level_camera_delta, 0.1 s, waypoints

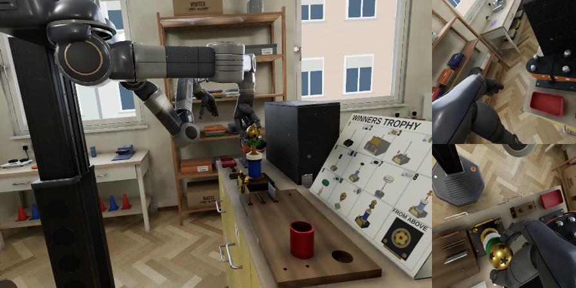R 120 139 866, 39 80 -46, -52 60 61, 54, tips 15 12 124, 24 81 125, 7 81 125, -10 40 65, -22 39 59. L -43 101 1203, 0 100 -1, -64 -1 -77, 96, tips 15 12 123, 21 -106 124, 4 -106 125, -13 -107 122, -28 -104 102. Base. Camera 361, -1 20 98, 100 7 0

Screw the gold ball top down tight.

R500500497500421500501t499500500i500500500r500500500l500500500 L500500499500501500500 B499500500
